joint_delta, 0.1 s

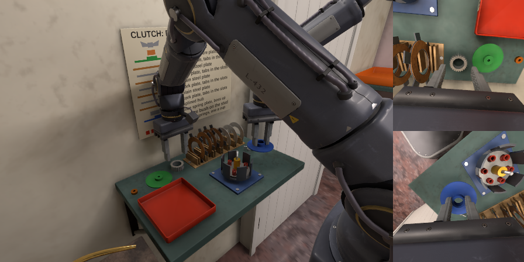R joints -37 48 -4 92 -17 52 67, 436 43 85, 0 0 -100, 36 93 0, 27. L joints 9 45 5 78 -28 58 18, 560 278 56, 0 0 -100, -15 99 0, 53. Torso joints 470. Base. Camera 19 495 408, 79 -43 -43, -49 -87 -4

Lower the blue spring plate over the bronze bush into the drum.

R459500510442516569524473 L500500500499500500500500 B500500500
